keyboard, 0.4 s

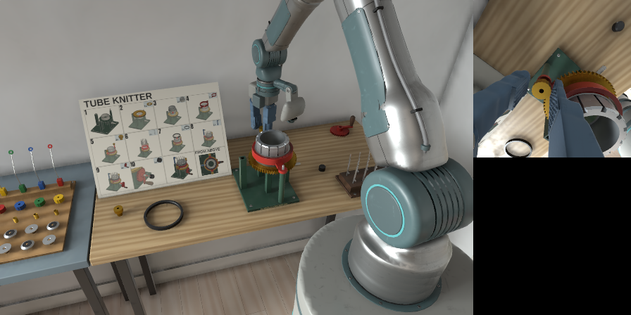R 76 576 905, -1 100 0, 63 0 -78, 33. Base. Camera 727, -2 60 80, 100 3 0

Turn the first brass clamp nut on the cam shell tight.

> d5 w10 q41
